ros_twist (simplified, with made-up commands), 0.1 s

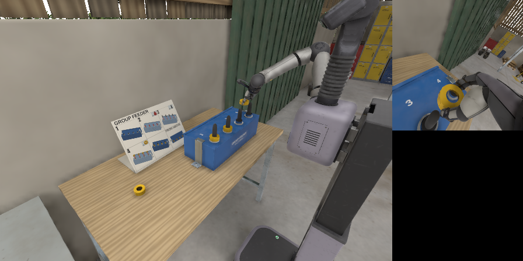R 480 -247 288, 38 7 -92, 18 -98 0, 46, tips 13 6 105, 20 65 106, 5 64 105, -9 36 47. Base. Camera -36 749 713, 59 -63 -50, -74 -68 0

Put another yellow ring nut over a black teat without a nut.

twist: {linear: {x: 0.008, y: 0.075, z: -0.028}, angular: {x: 0.00, y: 0.00, z: 0.23}}
gripper: {position: 0.031}
thumb: {thumb_x: 0.000, thumb_y: 0.000, thumb_z: 0.000}
index: {index_x: 0.000, index_y: 0.000, index_z: 0.000}
middle: {middle_x: 0.000, middle_y: 0.000, middle_z: 0.000}
ring: {ring_x: 0.000, ring_y: 0.000, ring_z: 0.000}
cmd_vel: {linear: {x: 0.000, y: 0.000}, angular: {z: 0.00}}
